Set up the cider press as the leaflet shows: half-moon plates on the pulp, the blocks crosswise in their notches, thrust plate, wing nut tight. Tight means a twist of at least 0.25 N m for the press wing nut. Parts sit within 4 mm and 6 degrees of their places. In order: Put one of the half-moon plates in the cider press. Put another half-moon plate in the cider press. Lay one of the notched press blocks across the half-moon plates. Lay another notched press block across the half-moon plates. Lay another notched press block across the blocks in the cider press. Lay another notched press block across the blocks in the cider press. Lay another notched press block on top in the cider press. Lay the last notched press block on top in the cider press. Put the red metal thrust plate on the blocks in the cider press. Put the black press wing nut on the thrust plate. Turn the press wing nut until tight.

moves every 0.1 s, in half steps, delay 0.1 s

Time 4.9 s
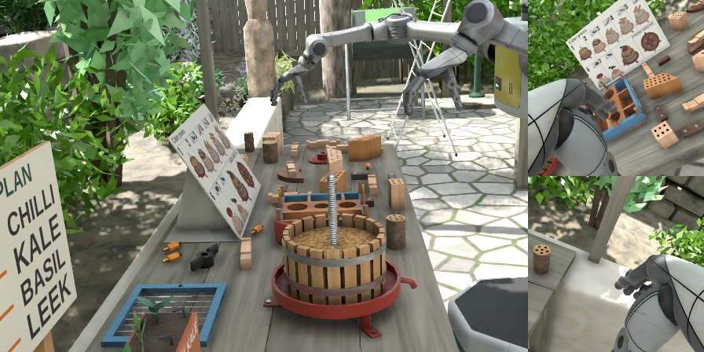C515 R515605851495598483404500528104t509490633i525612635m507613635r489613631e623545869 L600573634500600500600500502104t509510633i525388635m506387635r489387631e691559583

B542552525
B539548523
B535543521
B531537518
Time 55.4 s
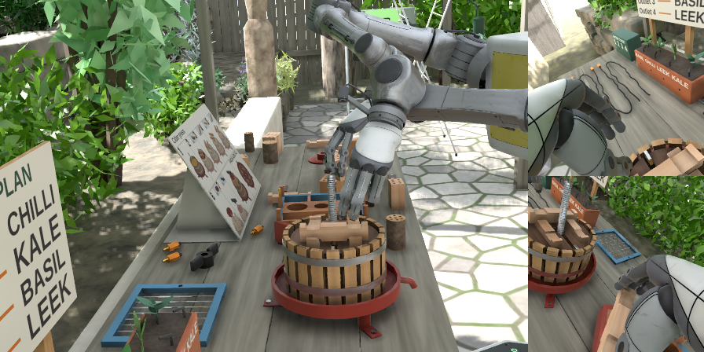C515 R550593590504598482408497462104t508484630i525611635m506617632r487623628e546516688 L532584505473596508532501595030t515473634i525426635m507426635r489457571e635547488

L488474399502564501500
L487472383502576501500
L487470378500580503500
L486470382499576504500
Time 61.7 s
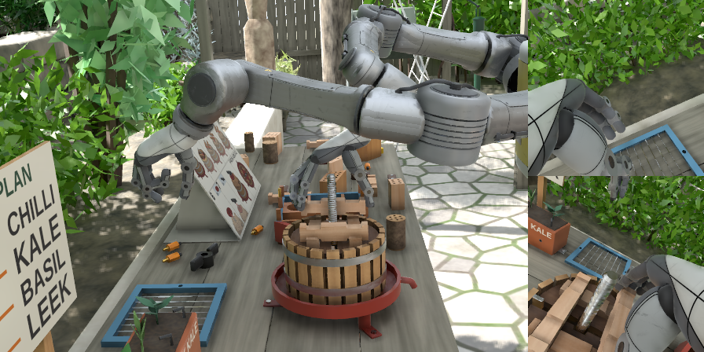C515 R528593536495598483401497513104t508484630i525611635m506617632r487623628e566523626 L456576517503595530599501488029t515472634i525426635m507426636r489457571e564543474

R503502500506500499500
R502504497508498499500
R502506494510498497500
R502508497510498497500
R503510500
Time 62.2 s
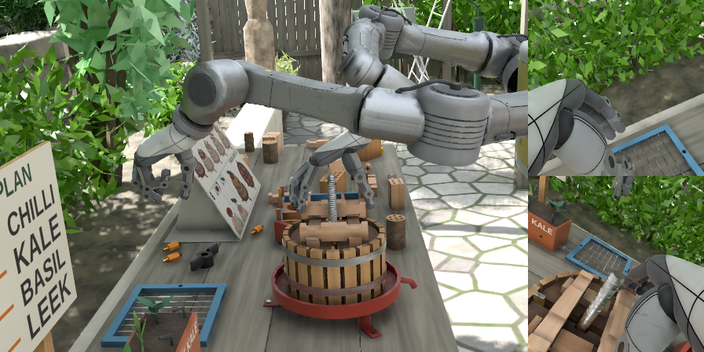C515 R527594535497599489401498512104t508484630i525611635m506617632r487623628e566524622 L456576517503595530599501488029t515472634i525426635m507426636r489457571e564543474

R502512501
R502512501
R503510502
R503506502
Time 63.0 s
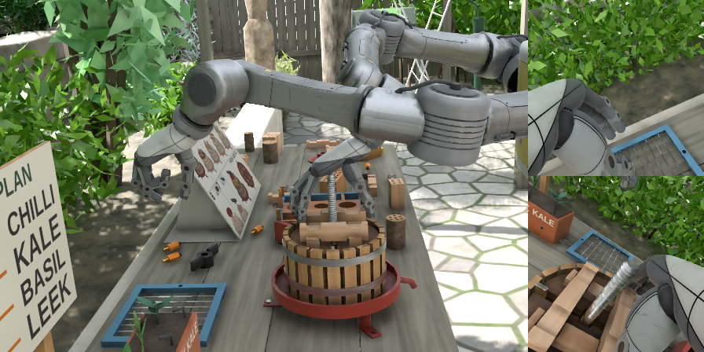C515 R527598535497599490401498511104t508484630i525610635m506617632r487623628e566526621 L456576517503595530599501488029t515472634i525426635m507426636r489457571e564543474

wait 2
Lt499508502i501489501m500495500r500500501
Lt495529501i501465496m500480499r499497517
Lt493547494i500445485m500452491r497471544
Lt493554481i498451481m500442480r497425544
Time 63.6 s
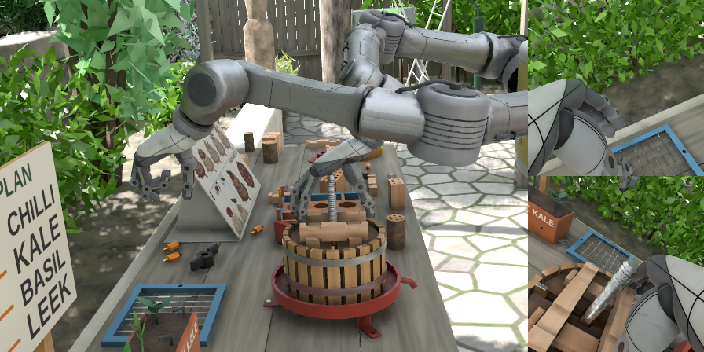C515 R527598535497599490401498511104t508484630i525610635m506617632r487623628e566526621 L456576517503595530599501488067t512491636i526403634m507413635r489456582e564543474

Li499466480m499459481r498412520
Lt498520486r502437496
Lt499511491i500493494m500491493r503475491
Lt500503496r502487492
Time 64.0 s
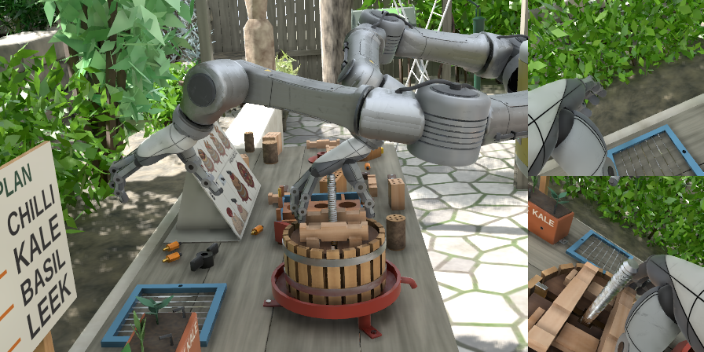C515 R527598535497599490401498511104t508484630i525610635m506617632r487623628e566526621 L456576517503595530599501488104t506537617i525358612m506362616r487367614e564543474

Lm500496497
Rt501504501i500506498m500496500 Lt500500499i500502502m500502502r500499501
R502498501t500501500i500502499m500499500 Lt500496502i500505505m500506506r500507507
R502496501t500499500i500499500m500501500 Lt501493506i500508508m500509509r500510510
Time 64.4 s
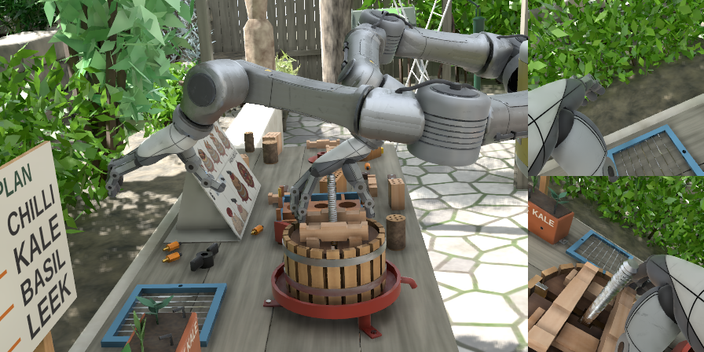C515 R528598535497599490401498511104t508484630i525613634m506618631r487623628e566526621 L456576517503595530599501488104t506538615i525359613m507359614r489360611e564543474

Rt500498499i500498501r500501499 Lt501490509i500510509m500510509r500505505
Rt500498499i500500501m500500499r500502499 Lt500496505i500505505m500505505r500505504
Rm500501499r500502499 Lt500498503i500506505m500505504r500504503
R503494502t500497498i500502499m500503497r500504498 Lt500497502i500502501m500501500
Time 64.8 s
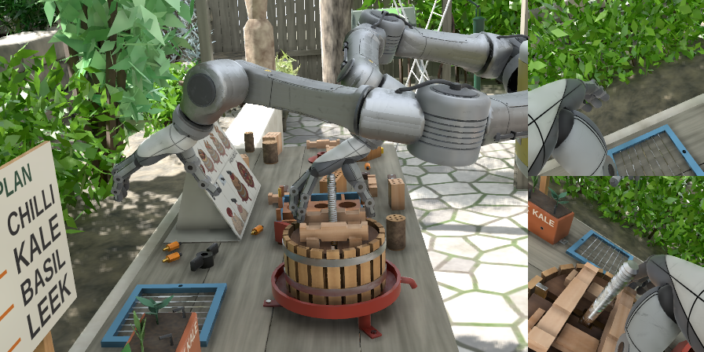C515 R527598535497599490401498511104t508482629i525612635m506619631r487624627e566526621 L456576517503595530599501488104t507529624i525368622m507369623r489367618e564543474

R504476508t499494497i500507496m500507495r500505495 Lt499489505i500507503m500504501
R505458516t499490496i499511493m500511493r501505495 Lt500499501i500501501m500501501
R509452542500504500500i499513492r501504495 Lt499497501i500502501m500502501
R513460570500508500500t499496499i500510494m500505498r501501498 Lt498490504i500507503m500504501
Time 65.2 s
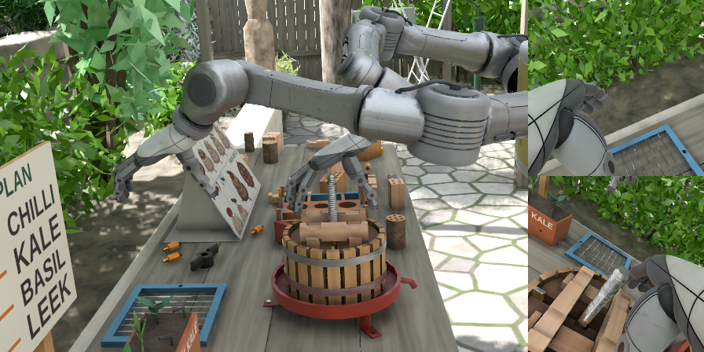C515 R528593537497599490401498511104t507475626i525621630m506628625r488630622e566521625 L456576517503595530599501488104t507524627i525372625m507372625r489371621e564543474

R517472600498514499500t500499499i500506496m501500500 Lt500502498i500499500m500499500
R519484622498518499500m500499502r500499500 Lt499499500i500501501m500501501
R522498634498522499500m500498501r500499500 Lt499507496i500495498m500497499
R524506638498524499500m500499501 L506498505i500498499m500499500
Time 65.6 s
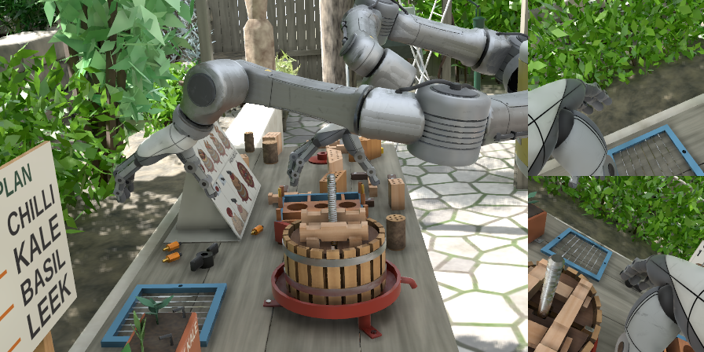C515 R531588557496599489402498522104t507475626i525629624m506630624r488630621e566515644 L456576517503595530599501488104t507523627i525374626m507373626r489371621e564543474

R524512638498524499500 L519494524499506502500
R524512638500524500500 L536490549497512500500
R524512638501524498500 L555486581496520499500
R524512638500524497500 L568484603496526499500
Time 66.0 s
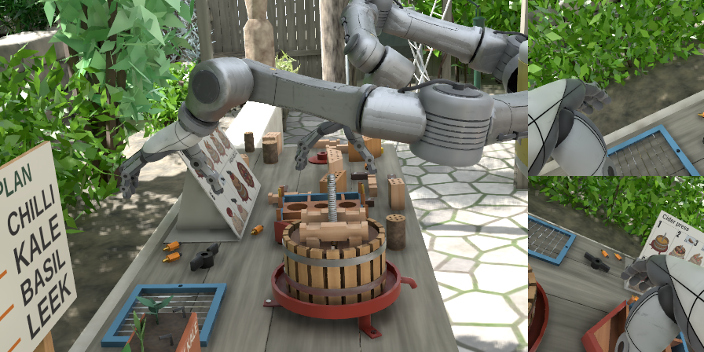C515 R535590585493599488407498538104t507476626i525629624m506629625r488629621e569513666 L460575523504596528598501482104t507525626i525372625m507371625r489371621e566543473

R524514638498526499500 L575482613494530501500e499490504
R524514638500526500500e539498602 L578482616496530502500
R524512638500524500500e547498600 L580484617496530502500
R525512636500524500500 L581486618496532502500
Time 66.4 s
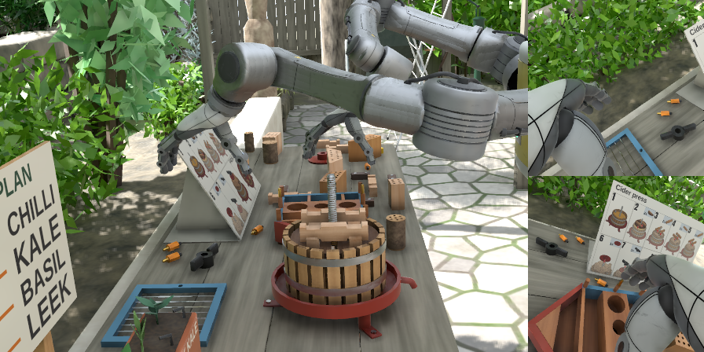C515 R540593613491599487415499553104t507476626i525629624m506629625r488629621e578513688 L476572546508597523593501463104t507525626i525372625m507371625r489371621e566540473

R524514638500524500500 L580492620494532501500
R524514638500524500500 L577494620496530499500
R523514637500526500500 L579496621497530500500
R524512635500526500500 L580496620496532502500
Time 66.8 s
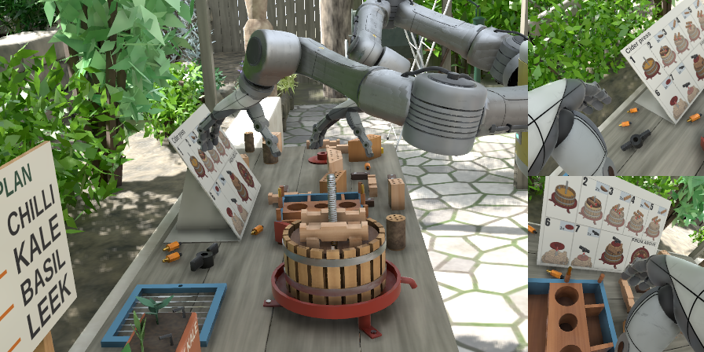C515 R544596640488598488425499566104t507476626i525629624m506629625r488629621e592515709 L491571569511598517583501444104t507525626i525372625m507371625r489371621e561540479

R525512634499524502500e594512585 L581498615496532502500e466496555
R525510634499524502500e601510578 L581498615496530502500e464494561
R527512635499524502500e603514569 L581498615498530503500e467496568
R524512635499524502500e602518561 L580498617496530505500e469498574
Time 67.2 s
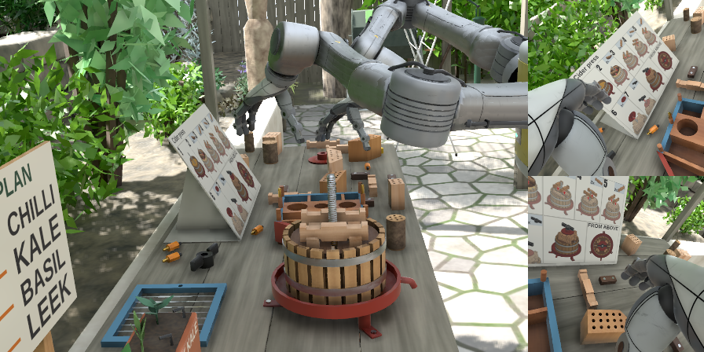C515 R549598668485598488438500578104t507476626i525629624m506629625r488629621e613517726 L508571593512599511569500428104t507525626i525372625m507371625r489371621e555539491

R522512634500524503500e602518551 L578498616496530505500e466498582
R522510634500526503500e599518541 L581498615498530503500e469498589
R525510631500524503500e593516532 L579498614499530504500e473496592
R525510631500524503500 L581498613499530504500
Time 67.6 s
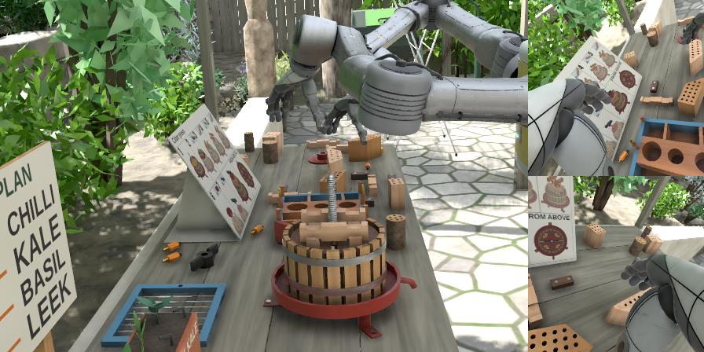C515 R553601696482598490452500588104t507476626i525629624m506629625r488629621e635521736 L524571617511599506552500414104t507525626i525372625m507371625r489371621e549538509

R525510631500524503500 L581498613499530504500
R523510630500524503500 L579500611499530504500
R523510630500524503500 L579500611499530504500
R523510630500524503500 L579504611501530506500
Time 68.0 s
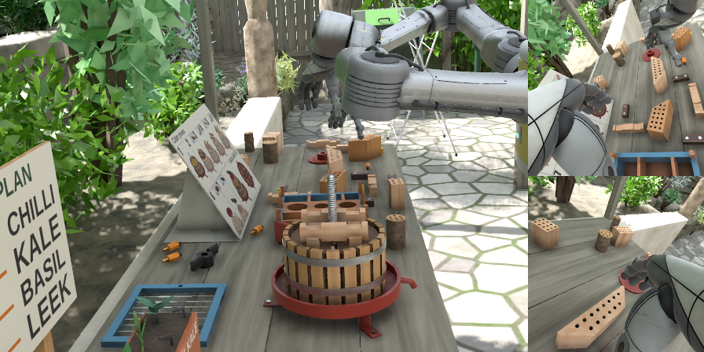C515 R558604723479597493467500594104t507476626i525629624m506629625r488629621e652524739 L540571641508600502532500405104t507525626i525372625m507371625r489371621e546536531

R525508631500524503500 L579512611501530506500e508498613
R523508630500524503500 L580522610501528506500
R523508630500526503500 L579532609501528506500
R523510630502526504500 L577542605501528506500
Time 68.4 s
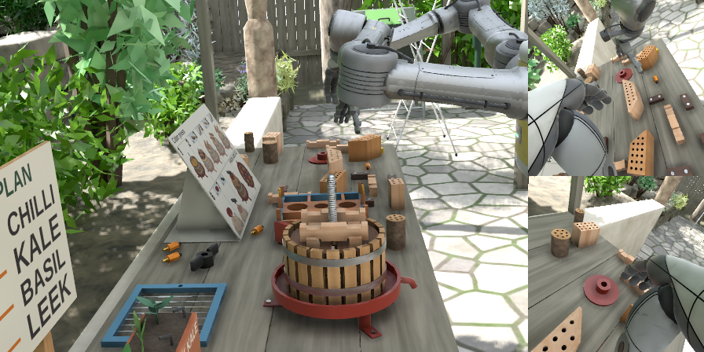C515 R562606747477597495481501598104t507476626i525629624m506629625r488629621e659525739 L554573661506600500514499401104t507525626i525372625m507371625r489371621e548536548

R523510630502524504500 L573550602502528507500
R521508628502524504500 L570558597502526507500
R519508624502524504500 L557576578504520505500
R519508614502522504500e469504502 L539592554503514502500e524554558
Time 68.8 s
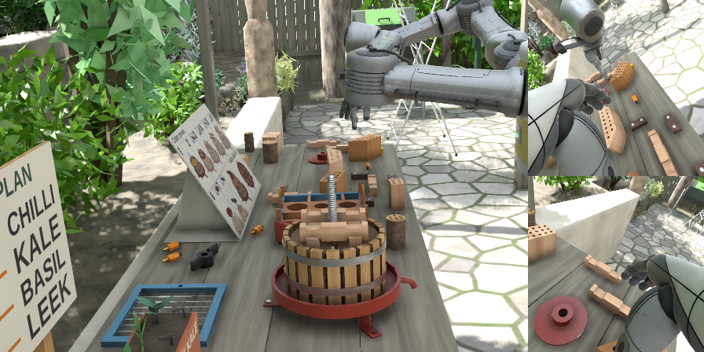C515 R567609778474597500501501600104t507476626i525629624m506629625r488629621e659527740 L570585685501600499492499400104t507525626i525372625m507371625r489371621e556544575

R515508591503518502500 L520604527503508502500
R508502563503512502500 L507602508
R504502531 L502588497
L501566496
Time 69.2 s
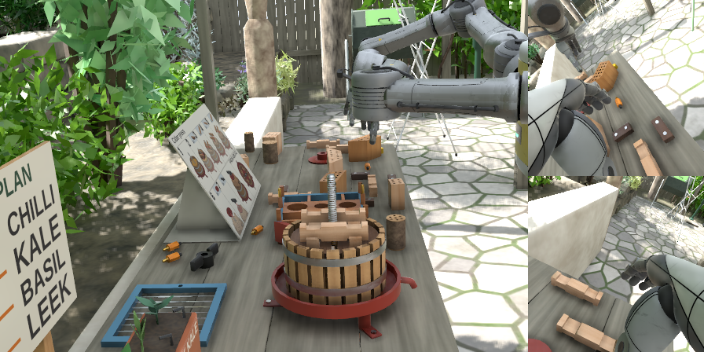C515 R570611796473596503512501599104t507476626i525629624m506629625r488629621e655527740 L574606691500600499487499401104t507525626i525372625m507371625r489371621e557556578

L502536497
R501498496
hold
L500498497
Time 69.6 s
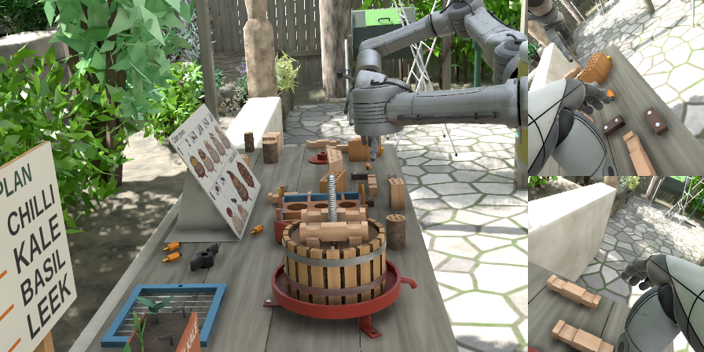C515 R570611797473596503512500599104t507476626i525629624m506629625r488629621e655527740 L574613691500600500487500401104t507525626i525372625m507371625r489371621e558559578

hold
hold
R501496496 L501498496
R502496494 L500498493
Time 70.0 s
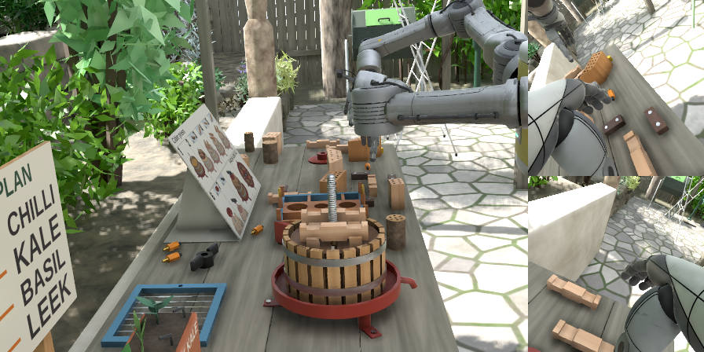C515 R570611797473596503512500599104t507476626i525629624m506629625r488629621e655527740 L574613691500600500487500401104t507525626i525372625m507371625r489371621e558559578

R502496494
hold
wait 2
Rt500498499i500498501
Rt500502502i501494505m500497503r499485504
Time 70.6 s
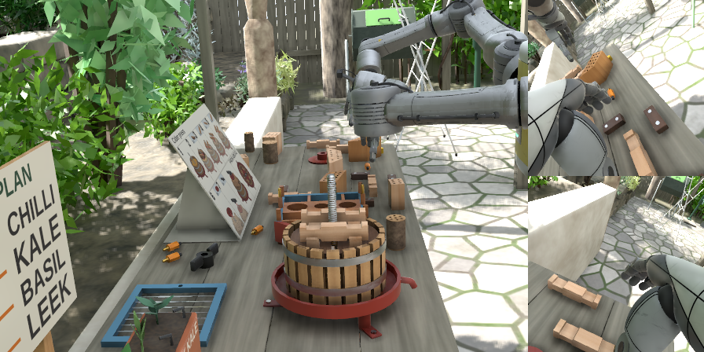C515 R570611796473596503512500599104t507476626i525629624m506629625r488629621e655527740 L574613690500600500487500401104t507525626i525372625m507371625r489371621e557559578

Rt501508504i501489508m500491506r498445500
Rt502513506i501491507m500487509r500421471
Rt501512505i500488506m500487507r502437451
Ri500492503r503471458
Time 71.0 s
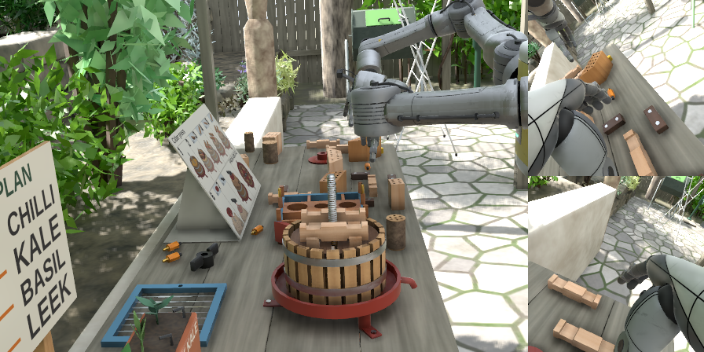C515 R570611796473596503512500599104t508485631i526619632m506618633r487557607e655527740 L574613690500600500487500401104t507525626i525372625m507371625r489371621e557559578

Ri500495502r501494477
Rr500499491
Rt500503501i500498501m500498501r500500495 L502498497
R502502497t501506501i500493501m500495501 L504510498
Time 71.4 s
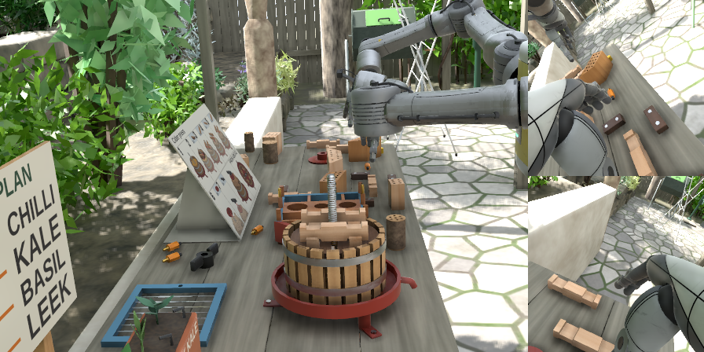C515 R570611796473596503512500599104t509490633i526613635m506613635r489543572e655527740 L574613690500600500487500401104t507525626i525372625m507371625r489371621e557559578

R501510496t501509500i500490500m500492500 L504528498
R500516497t502510500i500490500m500490500 L506550499e507512510
R500518497t502510500i500491500m500490500 L503568500e508498513
R501518498t502510500i500491500m500489500 L503572500500500500500e508486519
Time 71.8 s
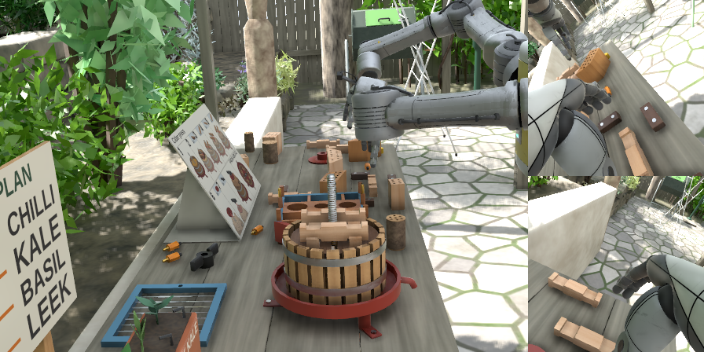C515 R569614796473596503512500599084t510501634i526601636m506603636r489543571e653527740 L574621690500600500487500401104t507525626i525372625m507371625r489371621e558561579

R501518498t502510500i500490500m500489500 L504570498e510488523
R501516498t502510500i500490500m501489500 L502554497e510496520
R502516497t502511500i500490500m501489500 L502538497e509510512
R502518497t502510501i500490500m500489500 L502522497e507514508
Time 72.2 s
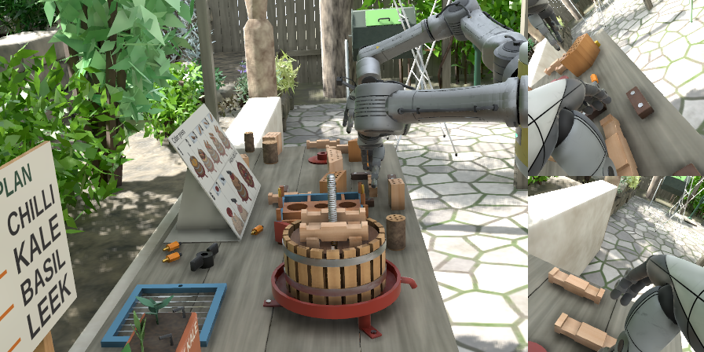C515 R569618797473596503512500599058t513514634i525588636m507589636r489543571e652529740 L574634691500600499487499401104t507525626i525372625m507371625r489371621e559560581

R500518497t500503500i500497499m500497499
R501518498t500498500i500499500m500499500
R504516498t500500499i500497500m500497500
R502516497t500501500i500499500m500499500
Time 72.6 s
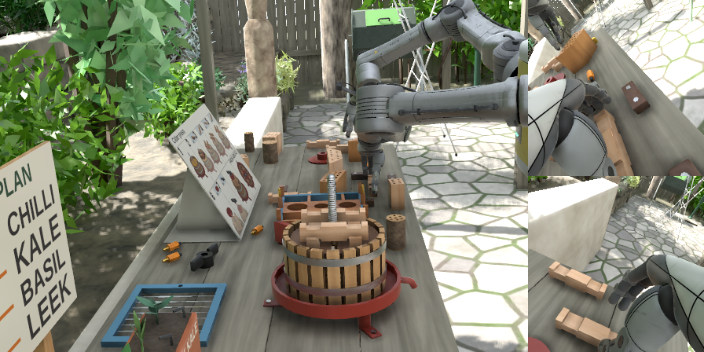C515 R569623796473596503512500599048t513518634i526582635m507582635r489543571e649530740 L575636691500600500487500401104t507525626i525372625m507371625r489371621e560560581

R501516496t501516498i499493499m500493498r500500498
R500518497t500501500i500499500m500499500r500500501
R501518498t500502500i500498500m500499500r500500501
R501518498t499496501i501502500r500500501
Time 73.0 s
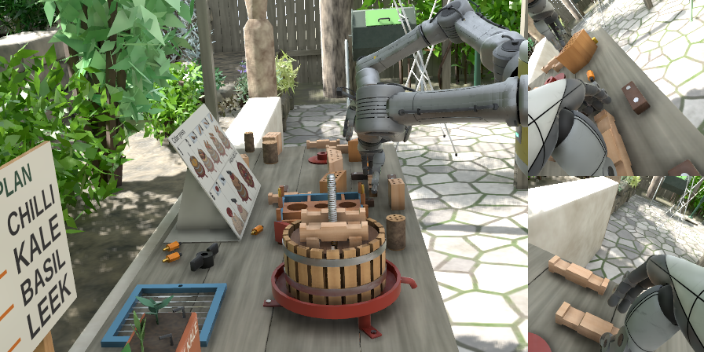C515 R569627796473596503512500599036t514525633i525577635m507578635r489543571e647531740 L575636691500600500487500401104t507525626i525372625m507371625r489371621e560560581

R502516497
R502516497t500499500i500501500
R502516497
R502518497
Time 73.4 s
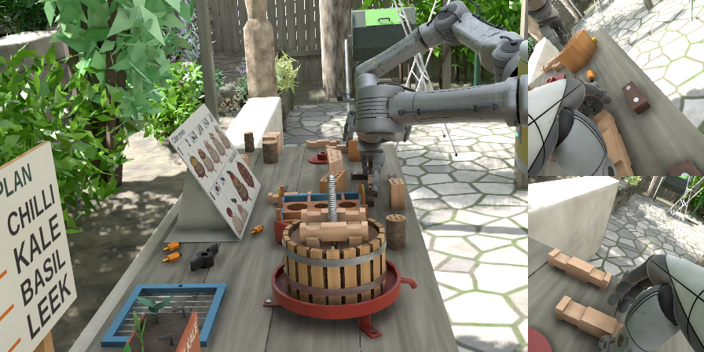C515 R569631796473596503512500599039t514523634i526579635m507578635r489543572e645532741 L575636691500600500487500401104t507525626i525372625m507371625r489371621e560560581

R502518497
R502512497
hold
hold
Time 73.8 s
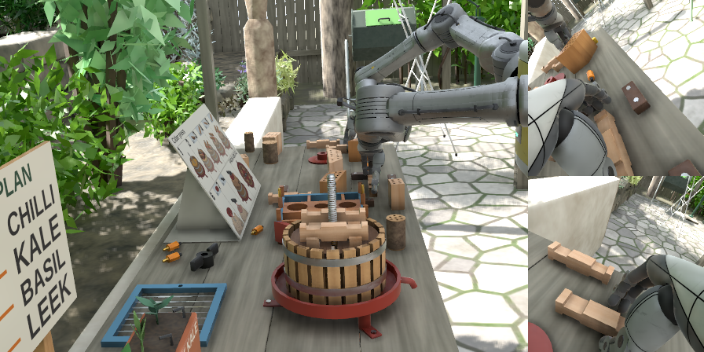C515 R569635796473596503512500599039t514523634i525579635m507578635r489543572e644534741 L575636691500600500487500401104t507525626i525372625m507371625r489371621e560560581

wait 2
Rt500502500i500498500m500498500
Rt501505500i500495500m500495500
Rt501509500i500492500m500492500
Rt502510500i500490500m500490500
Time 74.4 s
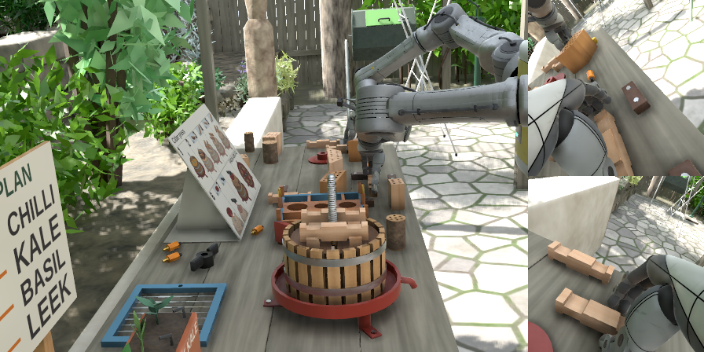C515 R569635796473596503512500599033t515526634i525575635m507575635r489543572e644534741 L575636691500600500487500401104t507525626i525372625m507371625r489371621e560560581

Rt500501500i500499500m499500500
Rt501510498i499495499m500496499r500500498
Rt502522493i499489497m499490496r500500497
Rt504533486i498483494m499483493r500500497
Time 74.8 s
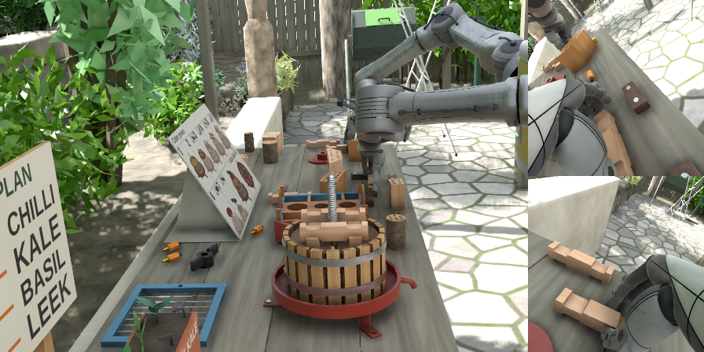C515 R569634796473596503512500599019t516534633i525569635m507569635r489543570e644534741 L575636691500600500487500401104t507525626i525372625m507371625r489371621e560560581

Rt503530487i498484494r500500497
Rt503530487i497483494m500484493r500500497
Rt503530487r500500497
Rt503530487i498483494r500500497
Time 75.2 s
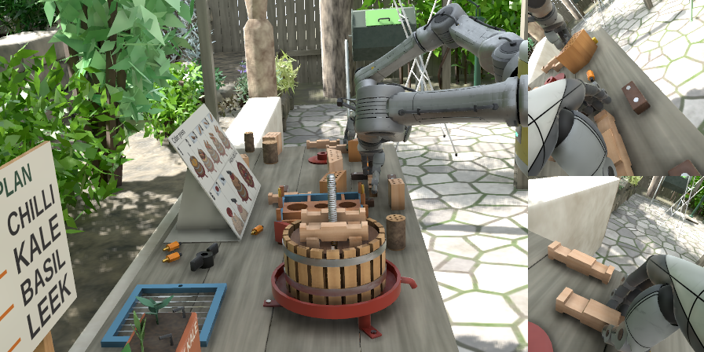C515 R569635796473596503512500599016t516536633i525568635m507568634r489544566e644534741 L575636691500600500487500401104t507525626i525372625m507371625r489371621e560560581

Rt503530487r500501497
Rt503530487r500501497 Lt500499501i501505504m500505505r499505505
Rt503530487r500501497 Lt501490505m500510504
Rt503530487r500501498 Lt502484507i501505504m500511504r499505505
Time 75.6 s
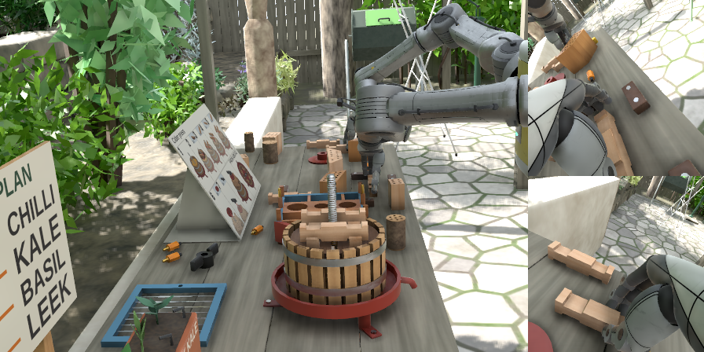C515 R569635796473596503512500599016t516536633i526568635m507568634r489545562e644534741 L575636691500600500487500401104t507523627i526375628m507376629r488374625e560560581

Rt503530487 Lt501488504i500506503m500512503r500504504
Rt503530487r500502499 Li499506504m500510504r500502502
Rt503530487 Li499506503m500511503
Rt503530487 Lt500498501i500504502
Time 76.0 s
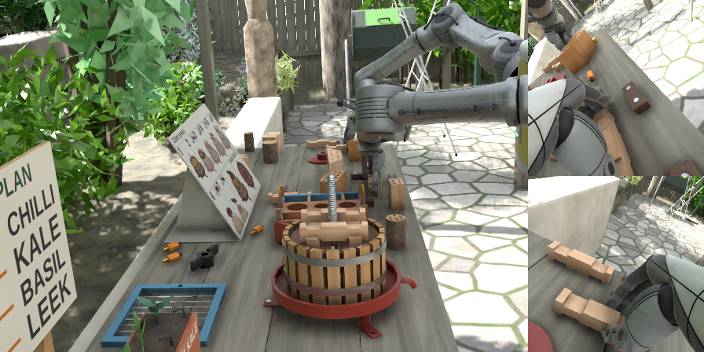C515 R569635796473596503512500599016t516536633i526568635m507568634r489547560e644534741 L575636691500600500487500401104t508516630i525382632m506383632r488377628e560560581

Rt503530487 Lt501496502i500499500m500508501
Rt503530487 Lt501495502i500499500
Rt503530487 Lt501494502i500498500m500507501
Rt503530487 Li500497499
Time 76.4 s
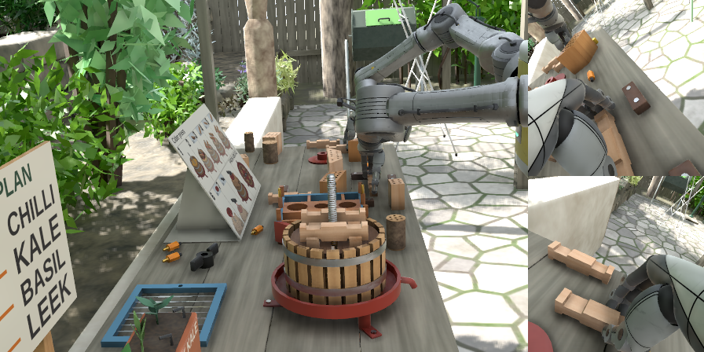C515 R569635796473596503512500599016t516536633i526568635m507568634r489547560e644534741 L575636691500600500487500401104t508517630i525382632m507383632r488377628e560560581

Rt503530487
Rt503530487
R501490498t503530487 L501492496
R501468498t503530487 L501470496
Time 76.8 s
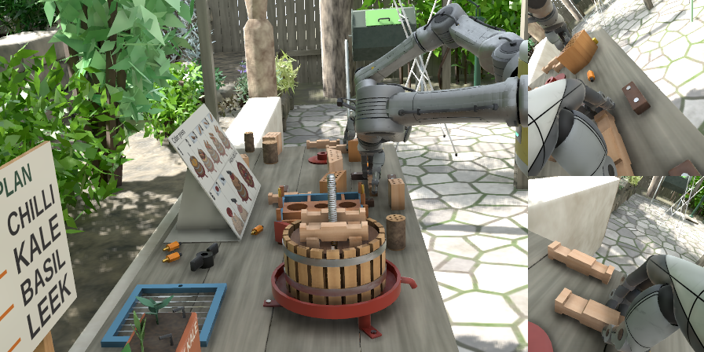C515 R569634796473596503512500599016t516536633i526568635m507568634r489547560e644534741 L575636691500600500487500401104t508516630i525381632m507383632r488377628e560560581

R502440497t503530487 L502444497
R502416494499500502500t503530487 L504420495
R501404486499498502500t503530487 L501408488
R492404464500492500500t503530487 L497410468e486438472
